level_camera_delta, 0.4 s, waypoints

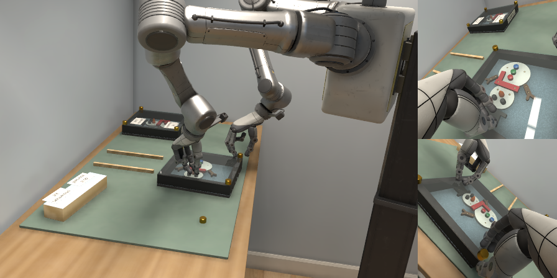R 148 564 1397, 0 100 0, -100 0 -5, 25, tips 15 30 134, 26 71 136, 7 71 135, -11 43 71. L -10 565 1237, 25 97 2, 64 -15 -75, 5, tips 17 -40 135, 26 -61 136, 7 -61 135, -11 -43 71. Base. Camera 635, 2 35 94, 100 -6 0

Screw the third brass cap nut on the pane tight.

R498500500499501500499t500501500i500499500m500500500r500500500 L500507500500500499514t500500500i500500500m502473508r500500500 B500500500
